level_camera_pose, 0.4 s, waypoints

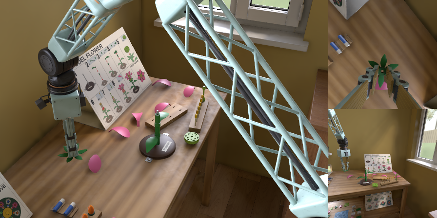R -301 835 978, -1 100 1, -32 -1 95, 22. Base. Camera 943, 1 57 82, 100 -1 0
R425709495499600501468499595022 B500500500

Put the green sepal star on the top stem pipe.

R460693511500600500452500588012
